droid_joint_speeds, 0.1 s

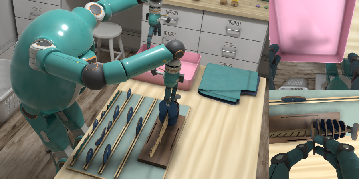R joints 108 54 -64 70 99 -102 -48, 584 -180 184, -2 8 -100, 0 100 8, 0, tips 0 -8 144, 12 7 146, -12 7 146. L joints 78 85 -28 124 -71 109 -28, 372 287 189, 1 0 -100, 0 -100 0, 126, tips 0 75 145, 12 -74 147, -12 -74 147. Torso joints 438. Base. Camera 830 -1384 1062, -25 78 -57, 94 33 4

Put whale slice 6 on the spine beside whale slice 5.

[-0.13, -0.01, -0.01, 0.09, -0.06, 0.12, 0.04, 1.00, 0.000, 0.000, 0.000, 0.000, 0.000, 0.000, 0.000, 0.000, 0.000, 0.00, 0.00, 0.00, 0.00, 0.00, 0.00, 0.00, 0.00, 0.000, 0.000, 0.000, 0.000, 0.000, 0.000, 0.000, 0.000, 0.000, 0.000, 0.000, 0.000, 0.00]
